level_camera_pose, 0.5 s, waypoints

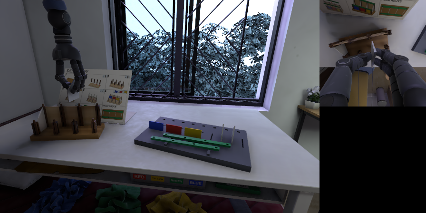R -368 151 701, 3 100 0, 98 -3 -18, 0, tips 0 -12 176, 15 10 178, -15 11 178. Base. Camera 367, 0 31 95, 100 -1 0
R408538425503600500598497482000t500500500i500500500m500500500 B500500500

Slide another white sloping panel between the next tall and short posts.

R389541425503600501600497508000t500504498i500497499m500497499
